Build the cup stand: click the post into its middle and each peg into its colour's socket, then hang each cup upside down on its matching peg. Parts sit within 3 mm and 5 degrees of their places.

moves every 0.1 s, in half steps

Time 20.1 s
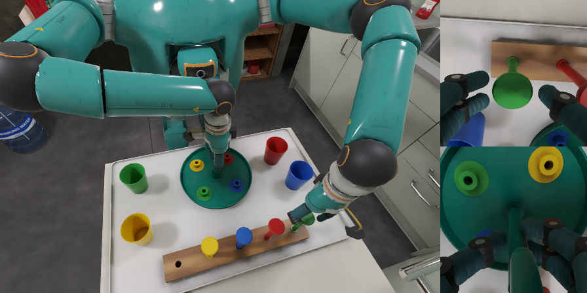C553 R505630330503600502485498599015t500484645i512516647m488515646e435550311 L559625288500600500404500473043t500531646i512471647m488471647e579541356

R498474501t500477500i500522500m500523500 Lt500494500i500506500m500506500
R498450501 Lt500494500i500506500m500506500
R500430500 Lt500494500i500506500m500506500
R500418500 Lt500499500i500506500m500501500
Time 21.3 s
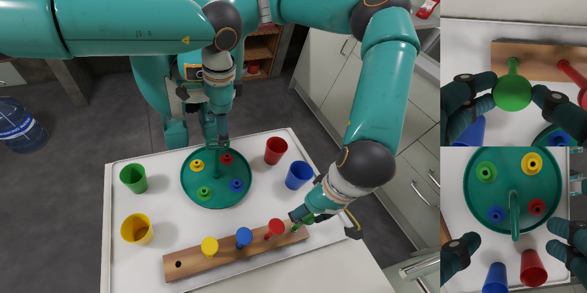C553 R505597330504600502484498599060t500461645i512538647m488538646e430532315 L559625288500600500404500473030t500524645i512477647m488477647e579542356

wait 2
Lt500489497i500508498m500509498
Lt500496499i500503499m500503499
Lt500501500i500499500m500499500
Lt500502500i500498500m500498500
Lt500503500i500497500m500497500
Lt500504500i500496500m500496500
Lt500504500i500495500m500496500
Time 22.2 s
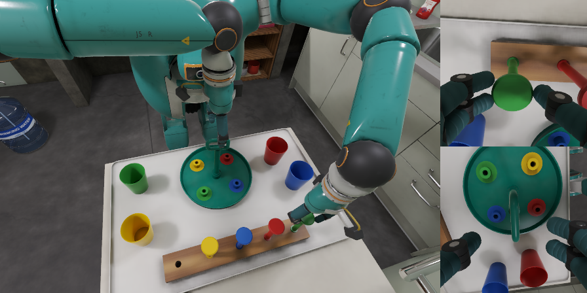C553 R505597330504600502484498599060t500461645i512538647m488538646e430532315 L559625288500600500404500473037t500528646i512474647m488473647e579542356

Li500497500
hold
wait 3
L500500500t500494500i500506500m500506500
L500498500500498500500
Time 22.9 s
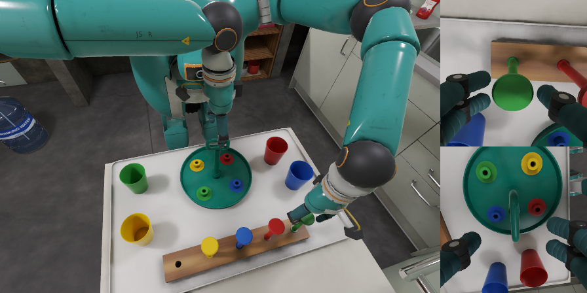C553 R505597330504600502484498599060t500461645i512538647m488538646e430532315 L559625288500600500404500473041t500530646i512472647m488471647e579542356

Lm500506500
Lt500494500i500506500m500506500
Lt500498499i500502499m500502499
Lt500491497i500507498m500506498
Lt500484494i500512496m500512496
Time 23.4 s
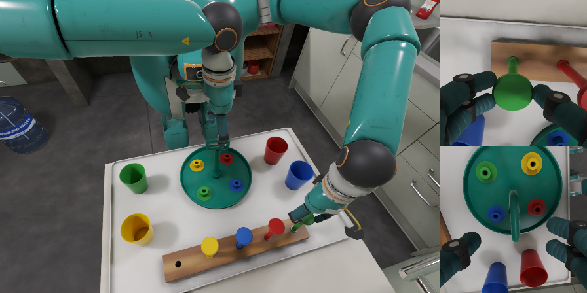C553 R505597330504600502484498599060t500461645i512538647m488538646e430532315 L559625288500600500404500472032t500525646i512477647m488476647e579541356

Lt500479492i500515495m500516495
Li500515495
Li500515495
R499500498
R496502491500506500500
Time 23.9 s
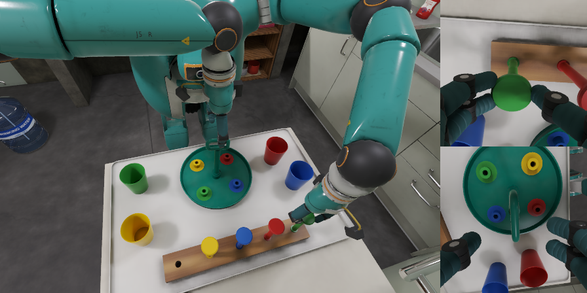C553 R505597330504600502484498599060t500461645i512538647m488538646e430532315 L559625288500600500404500472029t500523645i512477646m488477647e579541356

R492506478500514500500
R485510464500524500500 L500500500
R481510455501530502500 L500496500
R478512447501534502500 L500482500
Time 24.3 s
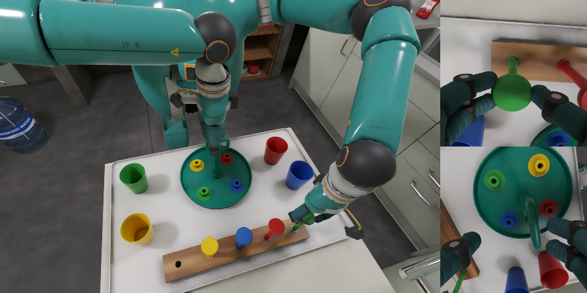C553 R502599322503600502501498600060t500461645i512538647m488538646e427534314 L559625288500600500404500472029t500523645i512477646m488477647e579541356

R478512443498536501500 L498466501
R479512444498536501500e480502502 L493462505
R479514444500536500500e484502501 L486470507
R479514444500536500500 L467482513
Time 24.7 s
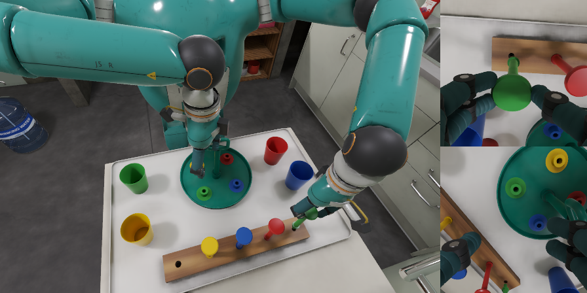C553 R497602310503600501528498596060t500461645i512538647m488538646e422535314 L557617289500600500404500472029t500523645i512477646m488477647e579537357

R477516445501536502500 L447498522
R480508450498532501500 L425498532
R484508460498526501500 L411500540
R488506472500518500500 L409500541e468472495
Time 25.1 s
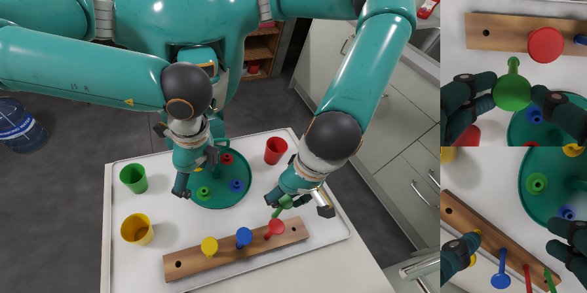C553 R493605299502600500551498586060t500461645i512538647m488538646e419537314 L542617296500600500404500472029t500523645i512477646m488477647e576533357

R490506475500516500500 L416500536
R490506471500518500500 L436500527
R486510461501524502500 L456502521
R482512452499530503500 L456500521
